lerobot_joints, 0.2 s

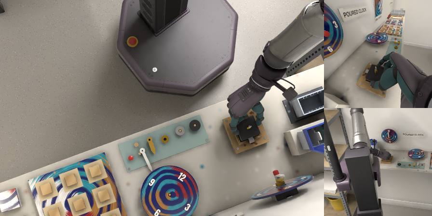R joints -3 65 -6 116 65 -45 54, 475 -164 56, 57 -16 -81, -26 -97 1, 34, tips 14 12 124, 15 77 125, 6 45 63, -10 43 56, -22 42 51. Torso joints 859. Base. Camera 411 -420 1320, -10 8 -99, 61 79 1
{"j1.pos": -3.0, "j2.pos": 65.1, "j3.pos": -6.4, "j4.pos": 115.6, "j5.pos": 65.1, "j6.pos": -45.4, "j7.pos": 53.7, "grip.pos": 36, "thumb_x.pos": 13.8, "thumb_y.pos": 11.9, "thumb_z.pos": 124.5, "index_x.pos": 14.9, "index_y.pos": 77.3, "index_z.pos": 125.2, "middle_x.pos": 6.4, "middle_y.pos": 45.4, "middle_z.pos": 62.8, "ring_x.pos": -10.1, "ring_y.pos": 43.2, "ring_z.pos": 55.8, "little_x.pos": -22.0, "little_y.pos": 42.0, "little_z.pos": 50.5, "t1.pos": 859.1, "forward.pos": 0.0, "left.pos": 0.0, "turn_left.pos": 0.0}

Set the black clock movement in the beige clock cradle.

{"j1.pos": -3.0, "j2.pos": 65.9, "j3.pos": -6.2, "j4.pos": 114.6, "j5.pos": 66.1, "j6.pos": -45.3, "j7.pos": 53.2, "grip.pos": 20, "thumb_x.pos": 14.9, "thumb_y.pos": 30.7, "thumb_z.pos": 122.4, "index_x.pos": 16.4, "index_y.pos": 59.3, "index_z.pos": 121.9, "middle_x.pos": 6.5, "middle_y.pos": 45.5, "middle_z.pos": 62.8, "ring_x.pos": -10.2, "ring_y.pos": 43.5, "ring_z.pos": 55.7, "little_x.pos": -21.6, "little_y.pos": 42.0, "little_z.pos": 50.5, "t1.pos": 859.1, "forward.pos": 0.0, "left.pos": 0.0, "turn_left.pos": 0.0}
